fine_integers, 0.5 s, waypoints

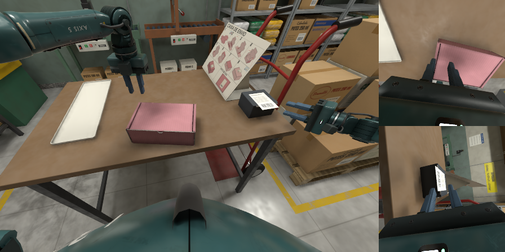R 546 -384 98, 72 67 -19, 14 12 98, 30. L 577 195 162, 0 1 -100, -5 -100 -1, 30. Base. Head 0 46. Camera 110 0 450, 70 0 -72, 0 -100 0
54563,-38410,9779,8411,19147,15891,3040,57665,19460,16249,-31342,800,71,3038,0,0,0,0,7994

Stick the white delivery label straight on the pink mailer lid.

57302,-36098,7417,7690,17140,17369,3040,57695,19468,16222,-31342,799,74,3038,17,29,-1,3,7988
